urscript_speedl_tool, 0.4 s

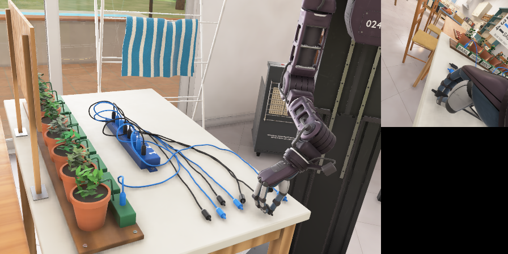R 235 509 724, -3 99 -13, -98 -6 -21, 9, tips 12 29 103, 20 50 105, 5 51 105, -8 35 48, -18 34 43. Base. Camera 536, 4 40 92, 100 -9 0

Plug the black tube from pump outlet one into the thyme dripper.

speedl(in_tool([-0.004, 0.007, -0.089, 0.00, 0.00, 0.00]), a=5)
rq_move(255)
set_thumb([0.004, 0.009, -0.004])
set_index([-0.001, -0.003, -0.002])
set_middle([0.001, -0.006, -0.002])
set_ring([0.000, 0.000, 0.000])
set_little([0.000, 0.000, 0.000])
set_base([0.000, 0.000, 0.000])
